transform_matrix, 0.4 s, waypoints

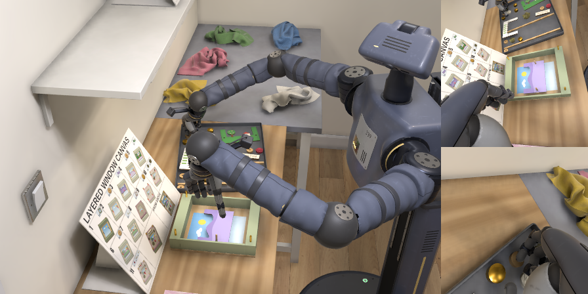R 580 -521 11, -3 13 -99, 25 -96 -13, 19, tips 17 23 106, 17 70 107, 6 43 74, -10 41 66, -21 39 60. L 562 187 311, -17 20 -97, -19 95 23, 96, tips 15 12 123, 21 -106 124, 4 -106 125, -13 -107 122, -28 -104 102. Base. Camera 653 1139 1165, -9 -81 -59, -99 13 -2
right matrix: 0.969 0.246 -0.027 0.580 0.248 -0.960 0.130 -0.521 0.006 -0.133 -0.991 0.011; gripper: 0.019; thumb: 0.017 0.023 0.106; index: 0.017 0.070 0.107; middle: 0.006 0.043 0.074; ring: -0.010 0.041 0.066; little: -0.021 0.039 0.060
left matrix: -0.967 -0.190 -0.168 0.562 -0.222 0.954 0.200 0.187 0.123 0.231 -0.965 0.311; gripper: 0.096; thumb: 0.015 0.012 0.123; index: 0.021 -0.106 0.124; middle: 0.004 -0.106 0.125; ring: -0.013 -0.107 0.122; little: -0.028 -0.104 0.102
base: 0.000 0.000 0.000

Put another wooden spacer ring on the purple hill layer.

right matrix: 0.969 0.245 -0.032 0.570 0.247 -0.960 0.133 -0.523 0.002 -0.137 -0.991 0.009; thumb: 0.017 0.023 0.107; index: 0.017 0.071 0.108
left matrix: -0.967 -0.192 -0.168 0.561 -0.224 0.954 0.201 0.187 0.122 0.232 -0.965 0.311
